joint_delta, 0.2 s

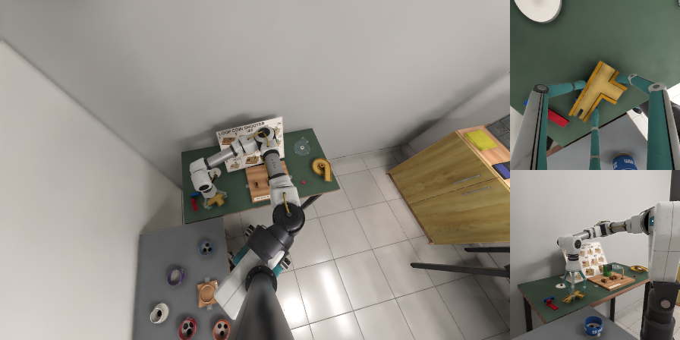R joints 85 43 -98 109 -100 80 79, 436 -108 25, 0 0 -100, -98 19 0, 72, tips 0 -27 199, 43 26 200, -44 25 199. Torso joints 344. Base. Head -48 64. Camera 56 -53 1048, 29 -32 -90, -74 -67 0

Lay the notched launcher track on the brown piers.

R514558508550512513513485t500506499i494495500m505495500 B500500500 E501500
